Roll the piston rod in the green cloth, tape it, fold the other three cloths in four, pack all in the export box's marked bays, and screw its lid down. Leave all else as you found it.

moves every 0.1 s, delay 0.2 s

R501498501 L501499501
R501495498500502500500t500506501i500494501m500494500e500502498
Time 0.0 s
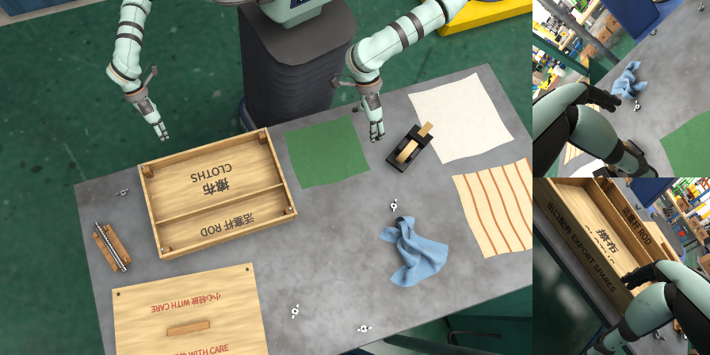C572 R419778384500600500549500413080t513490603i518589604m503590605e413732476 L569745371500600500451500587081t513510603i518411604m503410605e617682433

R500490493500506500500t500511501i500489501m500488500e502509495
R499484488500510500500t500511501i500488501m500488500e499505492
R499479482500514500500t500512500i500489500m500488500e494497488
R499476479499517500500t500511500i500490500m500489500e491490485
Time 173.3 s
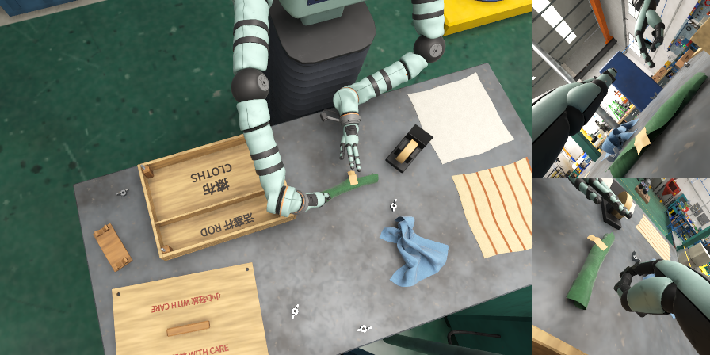C572 R536784324504600501598496518000t527565579i524592602m504534554e491709379 L567796361506571430493570571024t547413562i522379581m504374589e626757443

L498514498506497509500
L498514498506498509500
L497513498506498510500m500501500
L497513498506497510500m500497496
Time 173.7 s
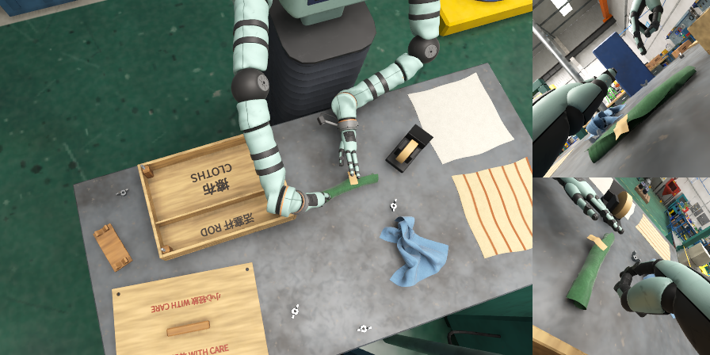C572 R536784324504600501598496518000t527565579i524592602m504534554e491709379 L566803360498578437480561576024t547413562i522379581m504374589e622759443

L498514498506497509500m500497496e492500498
L498514499505498508500e493499497
L499514501503499506500e493500499
L499513502502499503500
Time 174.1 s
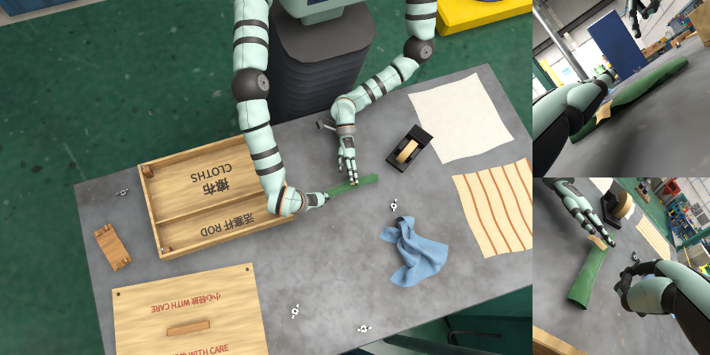C572 R536784324504600501598496518000t527565579i524592602m504534554e491709379 L564810359489582444469551580023t547413562i522379581m504374589e619760443

L499510502
L500507502m499500500
L502504499m499501500
L503503496m498502502
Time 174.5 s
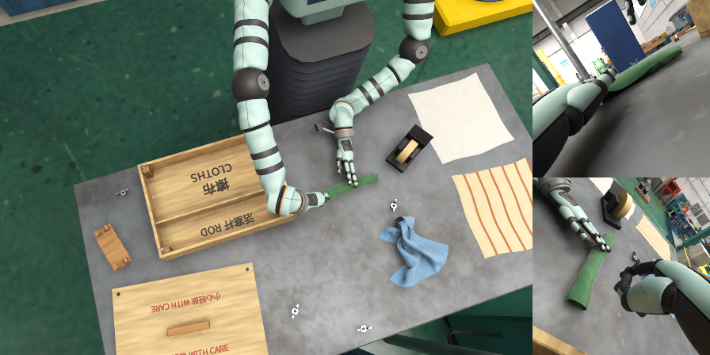C572 R536784324504600501598496518000t527565579i524592602m504534554e492710379 L563814359488582444467550580026t547413562i522379581m505369583e616761444

L503502494m497503502
L503501492m497504503
L504502491m496504504
L504502491m496505504
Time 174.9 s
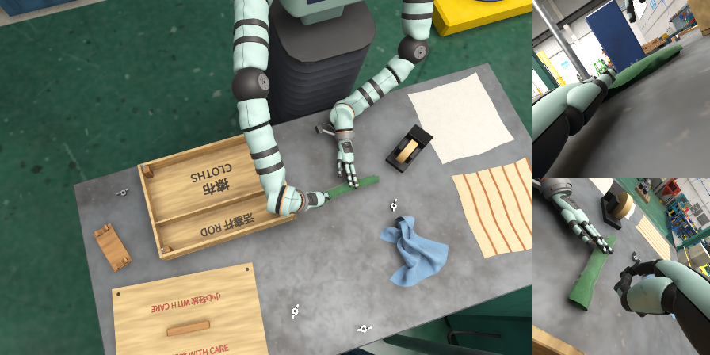C572 R536784324504600501598496518000t527565579i524592602m504534554e492710379 L564814357488582444467550580027t547413562i523379581m505368582e615760443

L504502491m496506504
L504501491m496506504
L504500491i500501501
L504500491
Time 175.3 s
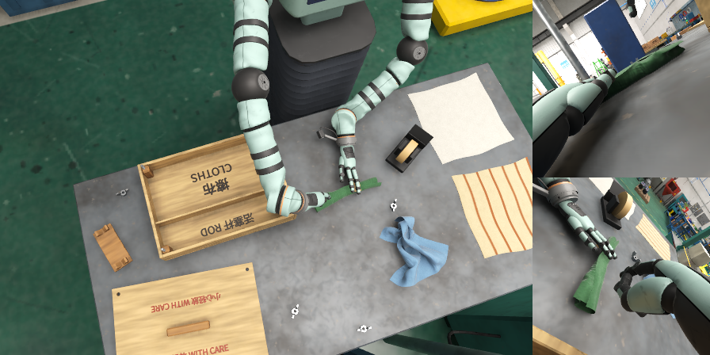C572 R536784324504600501598496518000t527565579i524592602m504534554e492710379 L566815352488582444467550580025t547413562i522378580m503372585e613758441

L504500491i500502502
L504500491
L505500491m500500502
R501499501 L505500491m501500502
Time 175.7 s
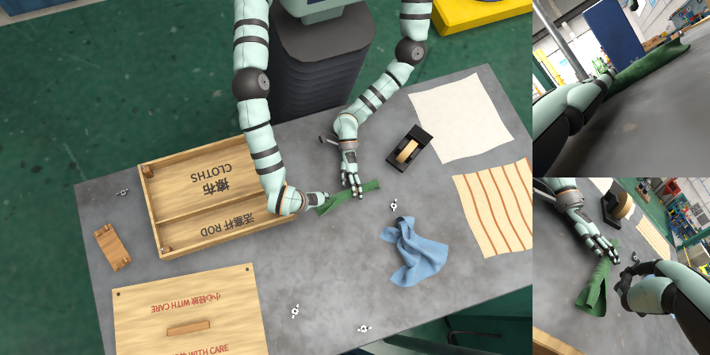C572 R536784324504600501598496518000t527565579i524592602m504534554e492710379 L567815348487583445467549581024t547413562i522380581m501373585e611757439

L504500491m501501503
L503500491
L504500491m501503504
L504501491i500499499
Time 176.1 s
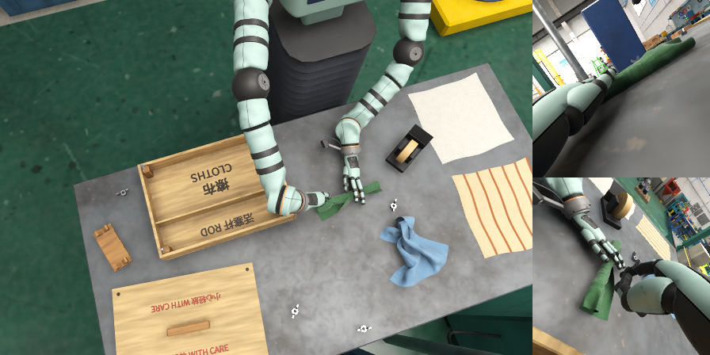C572 R536784324504600501598496518000t527565579i524592602m504534554e492710379 L568815344488582445467549581025t547413562i522380582m503371585e609755437

L503501491
L503501491
L503502491
L504502491
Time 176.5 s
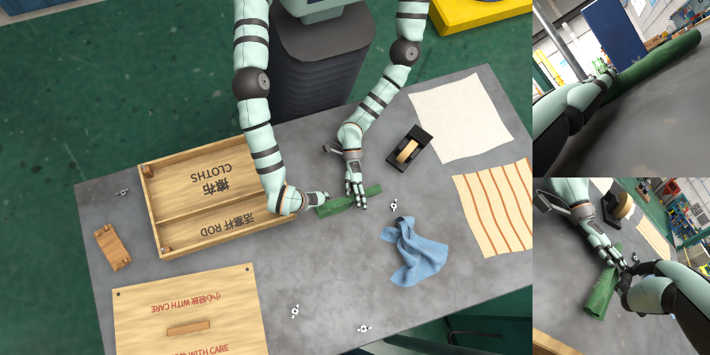C572 R536784324504600501598496518000t527565579i524592602m504534554e492710379 L570815340488582445467549581025t547413562i522379581m504372586e605753435

L503502493m500502503
L502502496
hold
hold
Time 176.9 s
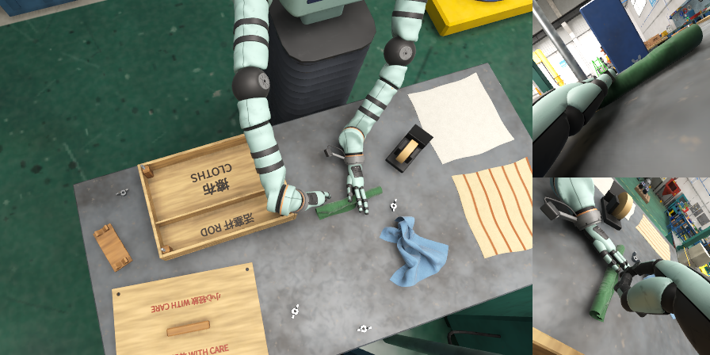C572 R536784324504600501598496518000t527565579i524592602m504534554e492710379 L571815337488583445467549581025t547413562i522379581m504371585e600751434

hold
L500501502
Lm499504504
hold
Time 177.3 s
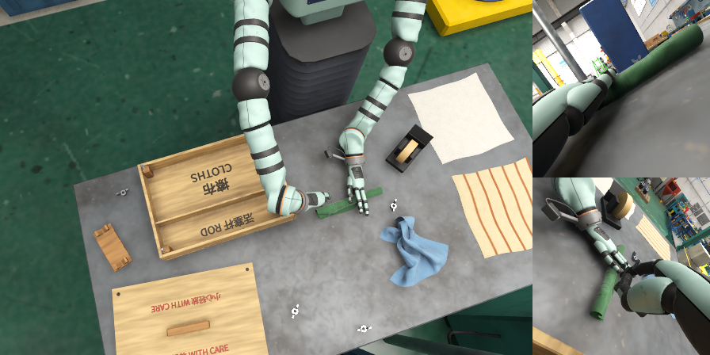C572 R536784324504600501598496518000t527565579i524592602m504534554e492710379 L571815337488583445467549581025t547413562i522379581m504371585e601751434

hold
Lm499502503
hold
Lm499502503
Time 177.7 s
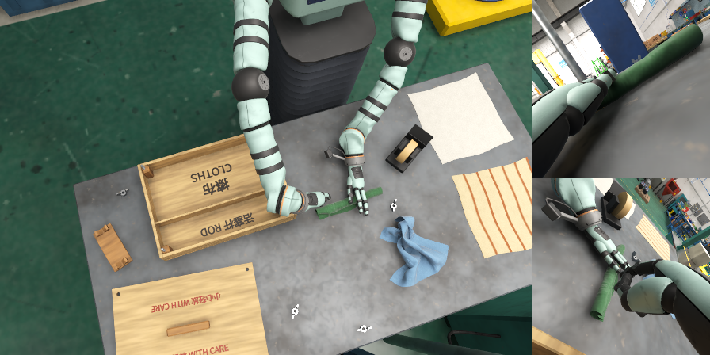C572 R536784324504600501598496518000t527565579i524592602m504534554e492710379 L571815337488583445467549581025t547413562i522379581m504371586e601751434

hold
hold
Lm499503504
L500502502
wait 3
Lm498505505
hold
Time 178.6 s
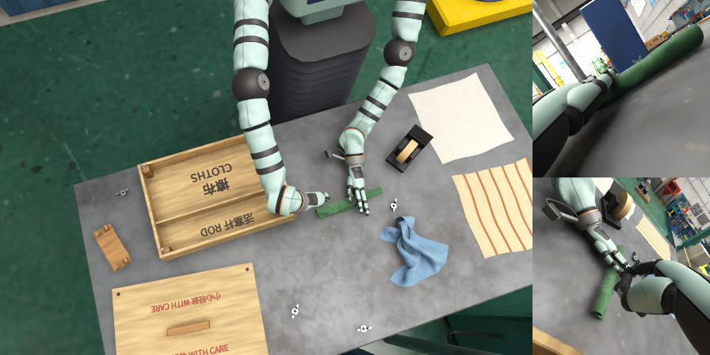C572 R536784324504600501598496518000t527565579i524592602m504534554e492710379 L571815337488582445467549581026t547413562i522379581m504369584e601751434

Lm499506506
Lm499505505
Lm499504503
Lm499503502
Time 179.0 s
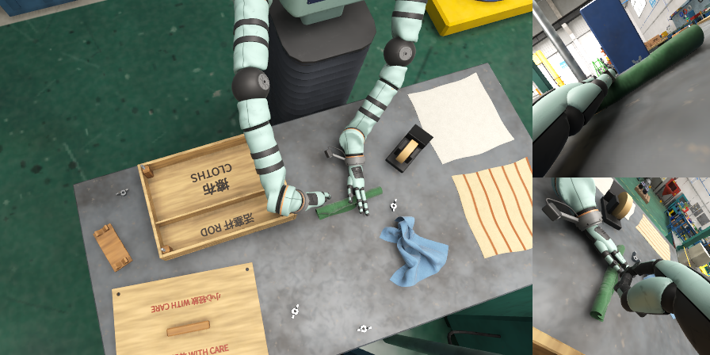C572 R536784324504600501598496518000t527565579i524592602m504534554e492710379 L571815337488582445467550580024t547413562i522379581m503372587e601751434

L500500502m499503502
L499495502m499503501
L499489504e518498498
L499482508m500501498e525498498
L497484514m501496496
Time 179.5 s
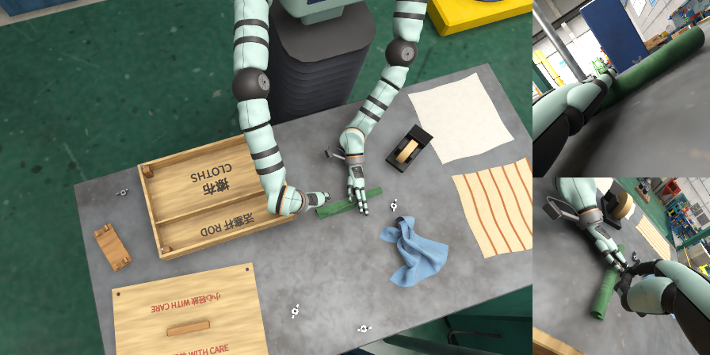C572 R536784324504600501598496518000t527565579i524592602m504534554e492710379 L571814337488583445467549581023t547413562i522379581m502375590e605751433

L495489520
L494492522
L494494522
L494496522
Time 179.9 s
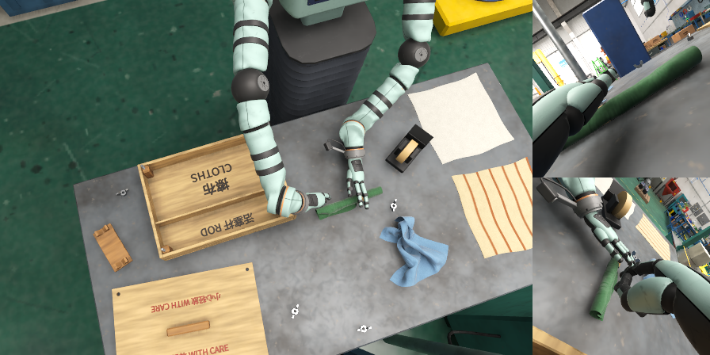C572 R536784324504600501598496518000t527565579i524592602m504534554e491709379 L569808343487583445467549581025t547413562i522379581m503372586e614753436

L494496521e509506507
L494496521e508505507
L494496521e506506508
L495496517
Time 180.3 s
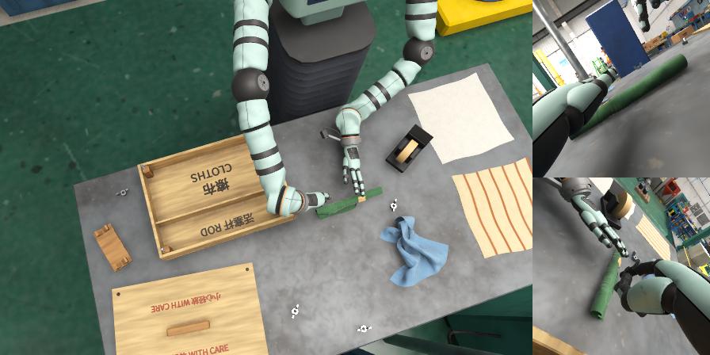C572 R536784324504600501598496518000t527565579i524592602m504534554e491709379 L566807352487582445467549581025t547413562i522379581m503372586e619757440

L497497512
L499498507
hold
hold
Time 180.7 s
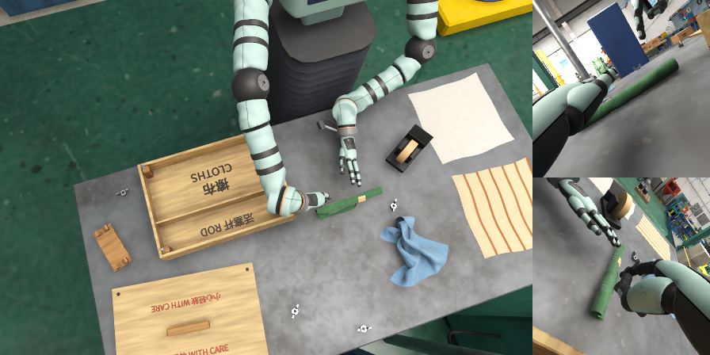C572 R536784324504600501598496518000t527565579i524592602m504534554e491709379 L564806358487582445467549581025t547413562i522379581m503372586e620759443

L500495501
L500492501
L501492499
L503494496
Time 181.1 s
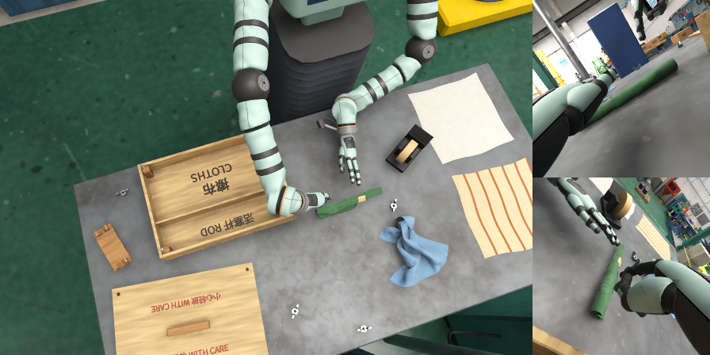C572 R536784324504600501598496518000t527565579i524592602m504534554e491709379 L564805358487583445467549581025t547413562i522379581m503372586e621759443

L504500493
L505505490
L505506489
L505506489
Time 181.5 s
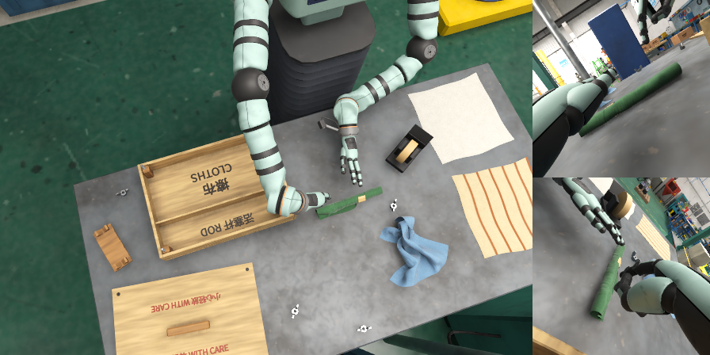C572 R536784324504600501598496518000t527565579i524592602m504534554e491709379 L565804356487583445467549581025t547413562i522379581m503372586e620757441

L505507489
L505507490500500501500
L504507490e492494493
L504508491e490494493
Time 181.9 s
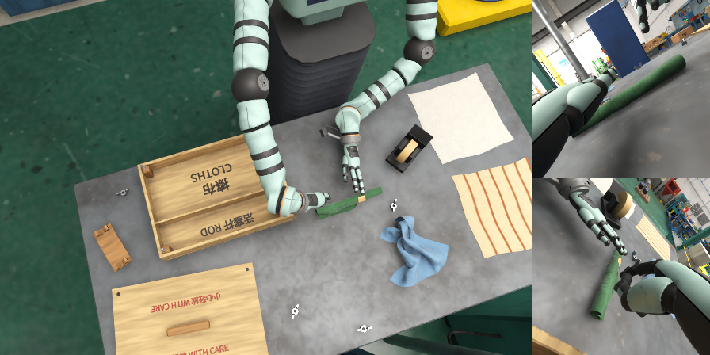C572 R536784324504600501598496518000t527565579i524592602m504534554e491709379 L567808350487583445467549581025t547413562i522379581m503372586e617756439

L503510495
L501511500
L501509502
L501505502
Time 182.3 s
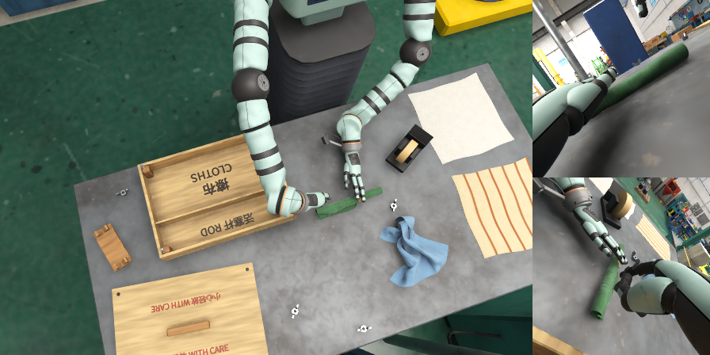C572 R536784324504600501598496518000t527565579i524592602m504534554e491709379 L568813346486582445466548581025t547413562i522379581m503372586e613755437

L502503500
L502501498i500501502
L503501495i499502503m498504505
L503501493m498504506
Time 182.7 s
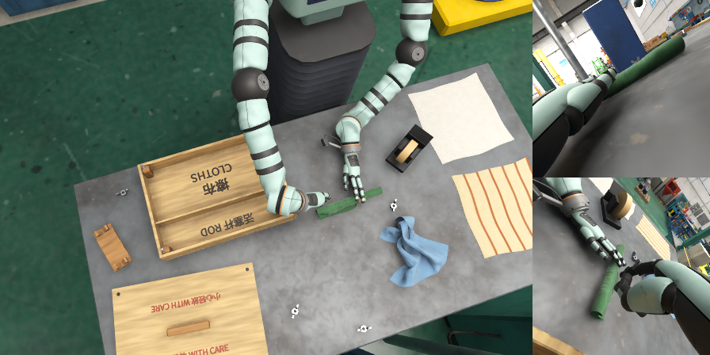C572 R536784324504600501598496518000t527565579i524592602m504534554e492710379 L568815346487582444467549581027t547413562i523378579m505368582e611755437

L504501492i499502502m498505506
L504501491m498506507
L504501491i500502502
L503501492i500503502m498506507
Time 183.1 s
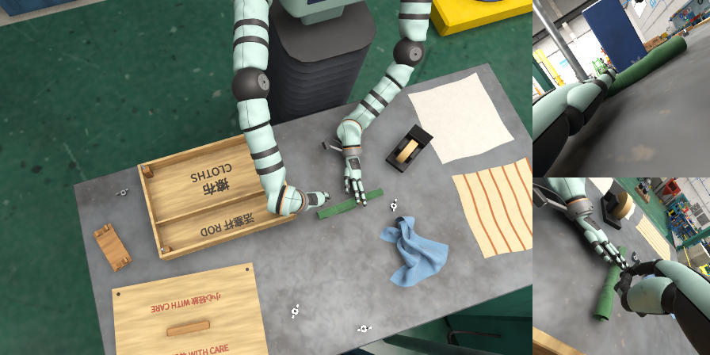C572 R536784324504600501598496518000t527565579i524592602m504534554e492710379 L569815343487582444467550580027t547413562i523379580m504369582e608754436

L503501492
L504502491i500500501m499506507
L504502491i500499500
L504502492i500499499
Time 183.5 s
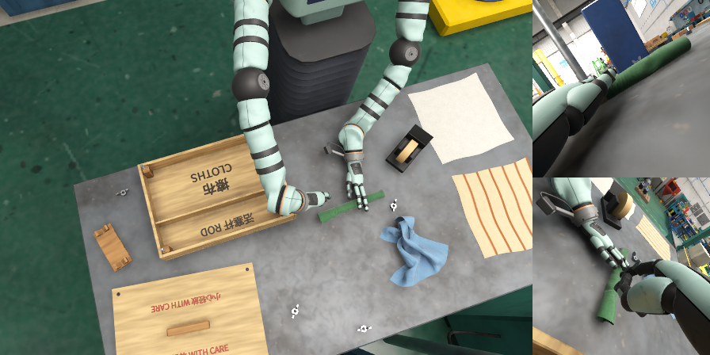C572 R536784324504600501598496518000t527565579i524592602m504534554e492710379 L571815339487582444467549580024t547413562i522382583m503370585e603752434

L503502493
L502502497i500500499m499506506
L501502500m499506506
hold
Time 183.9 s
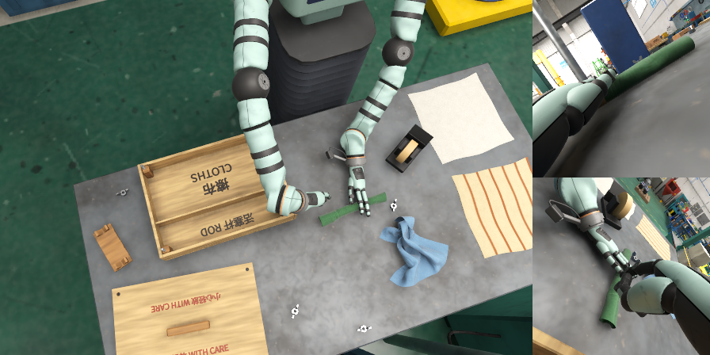C572 R536784324504600501598496518000t527565579i524592602m504534554e492710379 L572815335488582444467550580025t547413562i523380582m504371586e598750433

hold
hold
L501495501m499503504
L501487502
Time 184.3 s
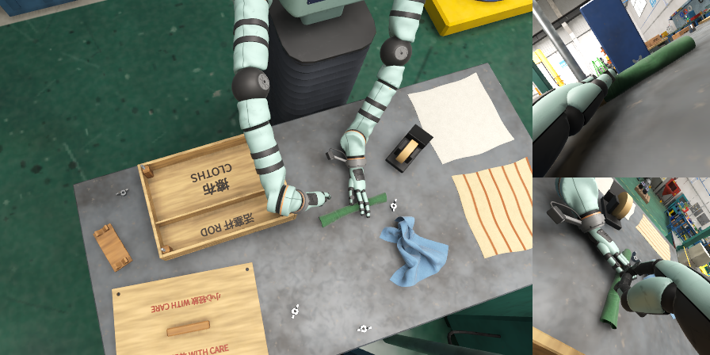C572 R536784324504600501598496518000t527565579i524592602m504534554e492710379 L572815335488582445467549581024t547413562i523380581m504373587e598750433

L500477504500501501500i500500501e533497496
L500470509m500498498e536496497
L500470516m501496496e534498502
L499472521m501496496e530501505
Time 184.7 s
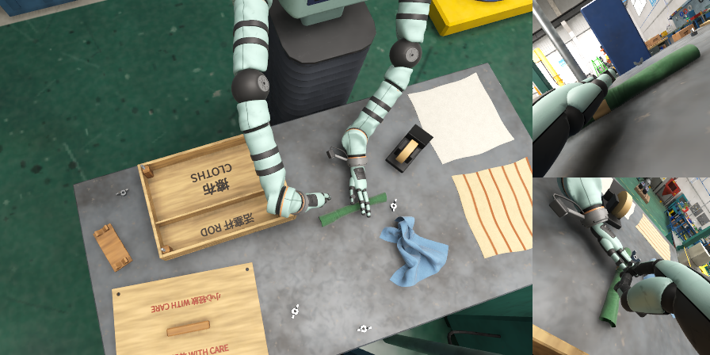C572 R536784323504600501598496518000t527565579i524592602m504534554e491709379 L572809335487582445467549581023t547413562i523380581m503375590e611749432

L498474523e525502507
L498476521i500500499m500499498e520502507
L499482516m500500499e513501505
L499489511e507501502
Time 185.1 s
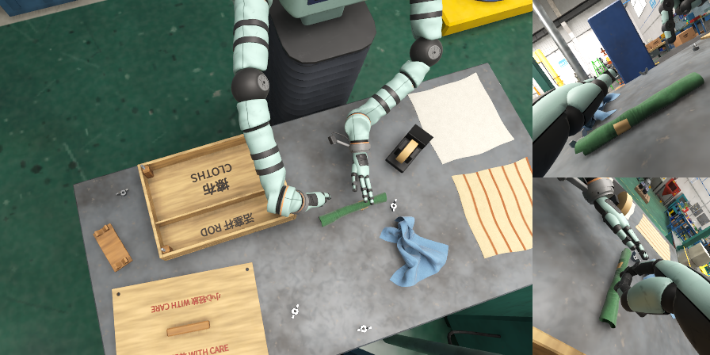C572 R536784324504600501598496518000t527565579i524592602m504534554e491709379 L571796345486582445467549581025t547413562i523380582m504371586e623750435

L499494506m500501500
Lm500501500
hold
Li500500501m500496495
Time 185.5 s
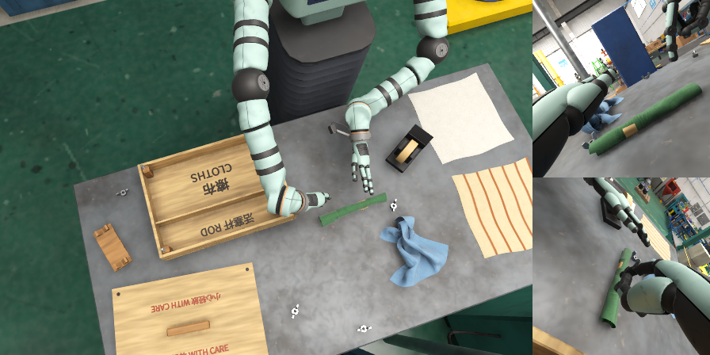C572 R536784324504600501598496518000t527565579i524592602m504534554e491709379 L570793348486582445467549581023t547413562i523380581m504375590e626751436

L502497502
R500495502499501500500 L505492505501502499500
R500491502499502500500 L508485508503504497500
R499488502500503500500 L512476512504505495500
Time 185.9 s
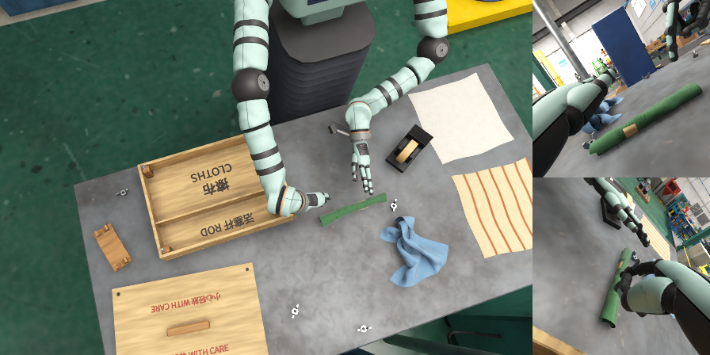C572 R536784324504600501598496518000t527565579i524592602m504534554e491708379 L571793348486583445467548581023t547413562i523380581m504374589e627750437

R499485502500504501500 L516470516505507494500m500501500e531479499
R498484502500505501500 L517468518506508494500m500498497e533473498
R498484502500505500500 L517467518507509494500m500501500
R498485501500505500500 L517467517507509494500m500496495
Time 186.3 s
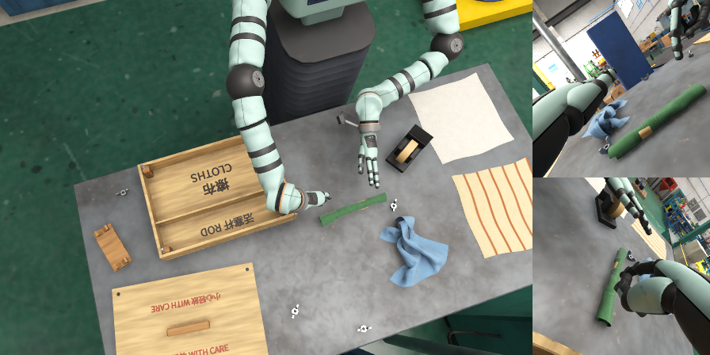C572 R536779324503600500599497513000t527565579i524592602m504534554e487702378 L576782354488587452479545587023t547413562i523380582m504375590e640742437

R499484501500505500500 L517468517506508493500
R499484502500504500500 L517468517506508493500i500500499e525465502
R498484502500504500500 L518467517507508494500e524461502
R498485502500505500500 L518467518507508494500
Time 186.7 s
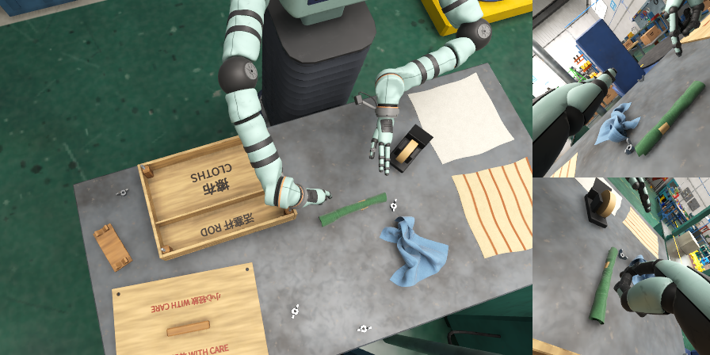C572 R535773323503600500600497505000t527565579i524592602m504534554e483696379 L584769361491592462494538592023t547413562i523380582m504375590e652729438

R498485501500505500500 L516469517507508494500
R499488501500503500500 L512475513505506495500m500497496
R499492501500502500500 L508484508503504497500
L504492504
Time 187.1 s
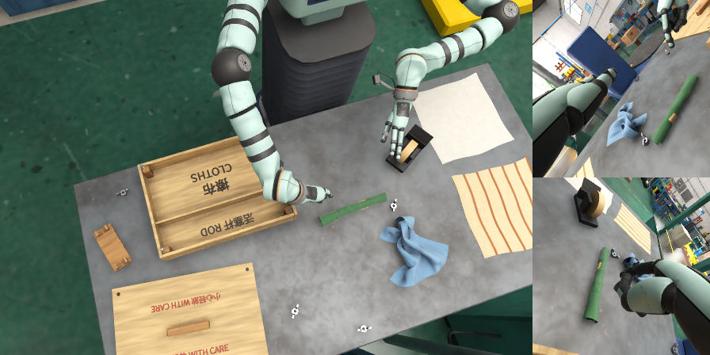C572 R534767323503600500600497498000t527565579i524592602m504534554e480691380 L591756369496596472508529595023t547413562i523380581m504374589e661714441

Lm500501500
Lm500497496
Lm500497496
hold
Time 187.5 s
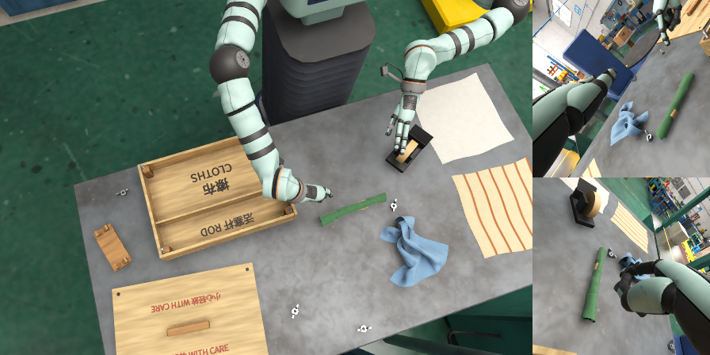C572 R534766323503600500600497497000t527565579i524592602m504534554e480690380 L592753370497596474511527596023t547413562i523380581m504375591e662712441

Rt500495507i499500500m500499504
Rt498477520i497499501m500499518
Rt492446527i495498502m500522545
Rt489436519i495497502m499550547
Rt488445507
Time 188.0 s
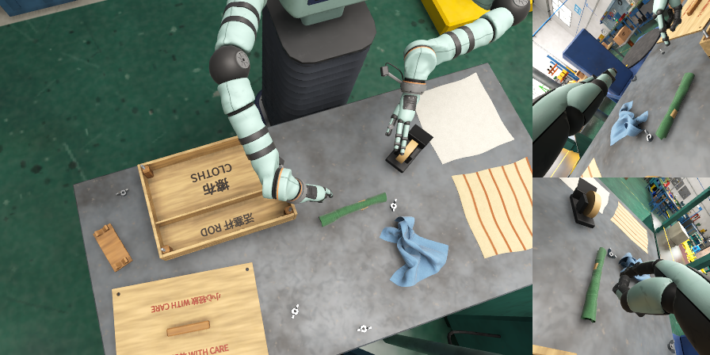C572 R534766323503600500600497497000t527555591i522592603m504532564e480690380 L592753370497596474511527596023t547413562i523380581m504374589e662712441

Rt491466497m499536510 Lm500501500
Rt495483496m500519500 Lm500497496
Lm500497496
Rt499497499
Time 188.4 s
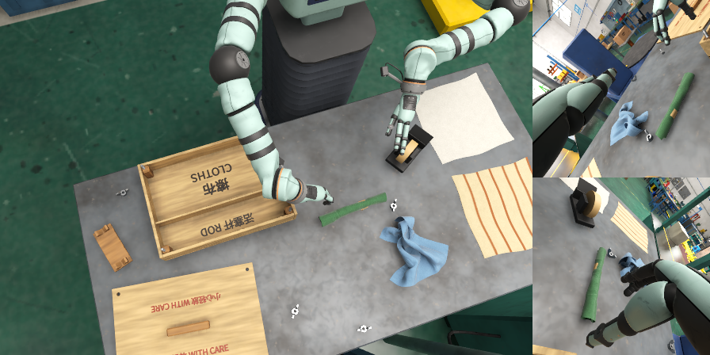C572 R534766323503600500600497497078t514494605i518589604m503581606e480690380 L592753370497596474511527596023t547413562i523380581m504375591e662712441

hold
Rm500501500
hold
Lt505503502i499502503m500498497
Lt518520512i498509510m500503502
Lt516545528i497517516m500518511
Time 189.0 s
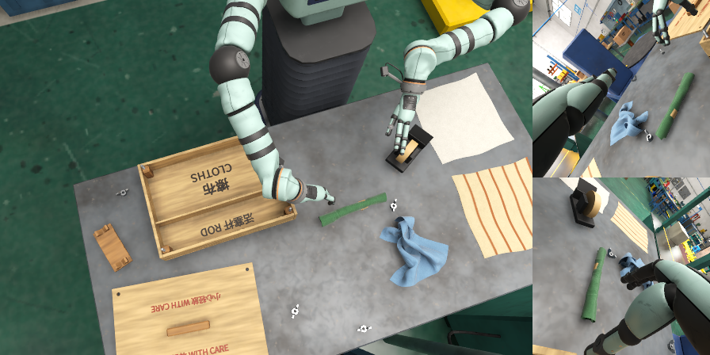C572 R534766323503600500600497497080t513490603i518589604m504589605e480690380 L592753370497596474511527596024t547413563i522380581m504374589e662712441

Lt495568538i496524518m500530514
Lt457579532i497523515m500531511
Lt451560518i498516509
Lt465536504m500509502
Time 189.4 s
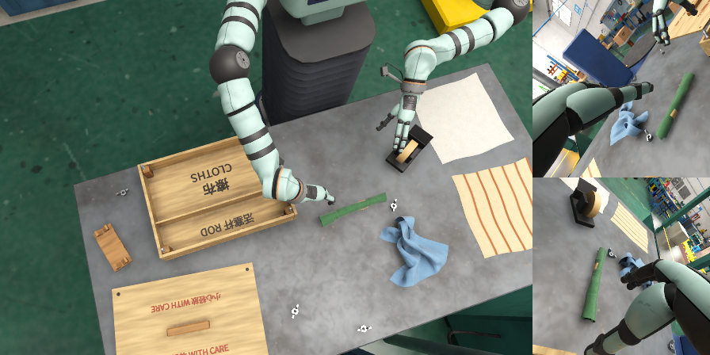C572 R534766323503600500600497497080t513490603i518589604m504589605e480690380 L592753370497596474511527596068t542485605i518405602m504405604e662712441

Lt486517497
Lt492507498
R502497501499500499500
R509495498497501496500
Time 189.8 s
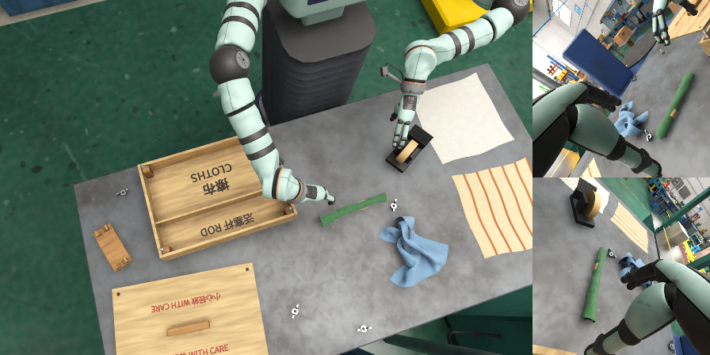C572 R534766323503600500600497497080t513490603i518589604m504589605e480690380 L592753370497596474511527596081t517510604i518411604m504410606e662712441

R519491493493502490500
R528485488489504484500e499506500
R532477482486508480500e498506500
R532469476484513478500e493512500
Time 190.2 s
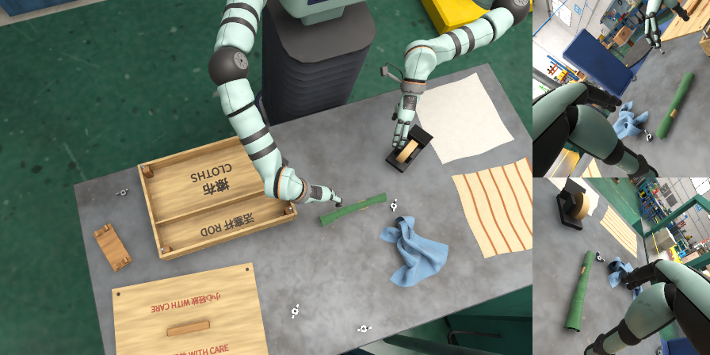C572 R542762320518598490598482495080t513490603i518589604m504589605e480692380 L592754370497596474511527596081t513510603i518412605m504410606e662712441

R526463470483519478500e490514501
R515461467485525481500e489513502
R502464468490529485500e488515502
R489471473496530491500
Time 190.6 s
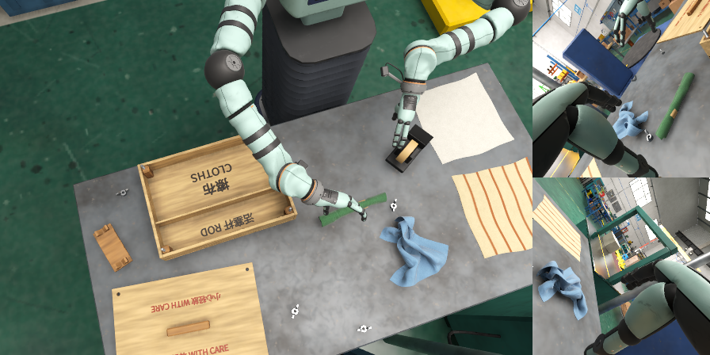C572 R554747306539583461584450477080t513490603i518589604m504589605e476695380 L592753370497596474511527596081t513510603i518412605m504410606e662712441

R480481482503529497500e486515504
R476496493511525502500e488520504
R476521503518519507500e494530503
R476542510522515509500e499538503
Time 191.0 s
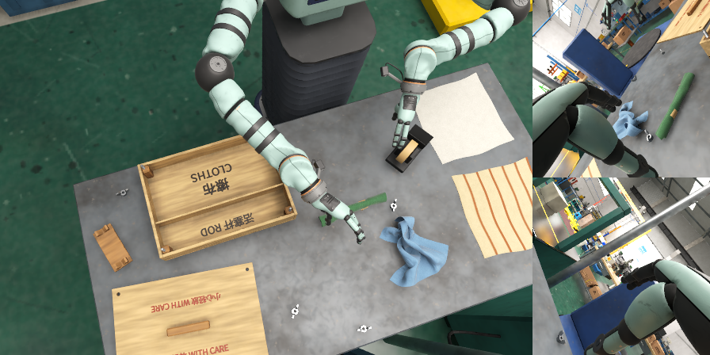C572 R547740297524584451564448443080t513490603i518589604m504589605e469702382 L592753370497596474511527596081t513510603i518412605m504410606e662712441

R476549517523511509500e501540504
R476545521523507508500e500535506
R478537523521503507500e501529506
R483529523517501505500e501524506
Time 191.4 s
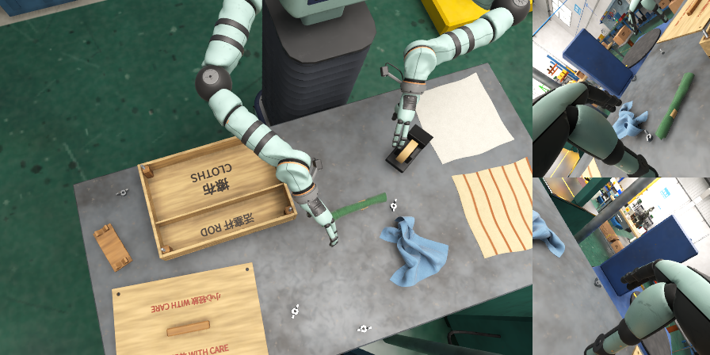C572 R535761304506598480558480421080t513490603i518589604m504589605e468718384 L592753370497596474511527596081t513510603i518412605m504410606e662712441

R488519518512500503500e501516505
R493510511507500502500e502509502
R497502505503500501500e503504500
R500499502
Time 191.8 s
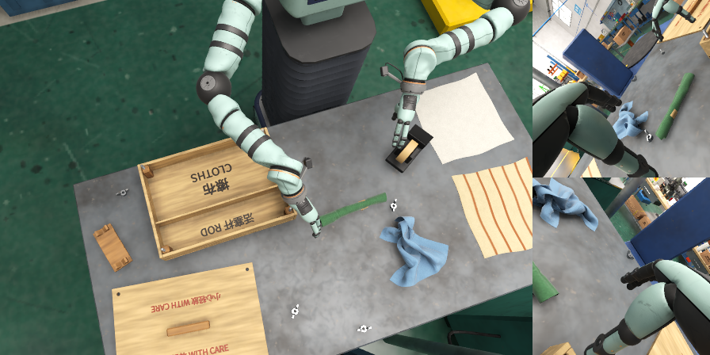C572 R529771312500600499558499418080t513490603i518589604m504589605e467725387 L592753370497596474511527596081t513510603i518412605m504410606e662712441

hold
hold
hold
B501498507
B503495521
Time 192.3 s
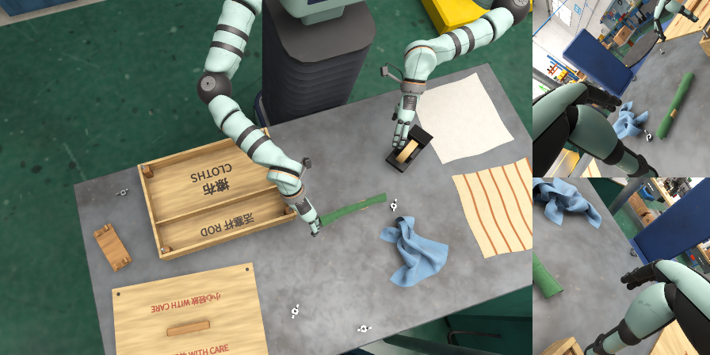C572 R529771312500600500558500418080t513490603i518589604m504589605e468725387 L592754370497596474511527596081t513510603i518412605m504410606e662712441

B505492537
B507489551
B509486561
B510485567
